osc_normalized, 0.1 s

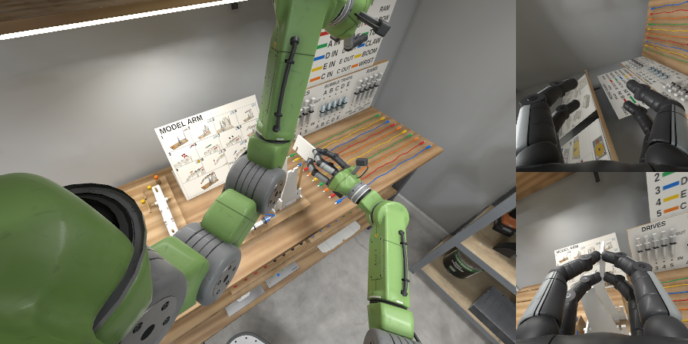R 630 124 273, 41 91 5, 88 -39 -27, 0, tips 19 -8 146, 18 7 146, -18 8 146, -18 -7 146. L 704 105 636, 93 -26 -25, -17 30 -94, 70, tips 19 43 145, 18 -43 145, -18 -43 145, -18 43 146. Base. Head 29 49. Camera 103 37 776, 58 32 -75, 48 -88 0

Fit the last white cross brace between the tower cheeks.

[-0.008, 0.009, -0.159, -0.019, 0.012, -0.012, 1.00, 0.000, 0.000, 0.000, 0.000, 0.000, 0.000, 0.000, 0.000, 0.000, 0.000, 0.000, 0.000, 0.000, 0.000, 0.000, 0.000, 0.000, 0.000, -0.10, 0.000, 0.000, 0.000, 0.000, 0.000, 0.000, 0.000, 0.000, 0.000, 0.000, 0.000, 0.000, 0.000, 0.000, 0.000, 0.000, 0.000]
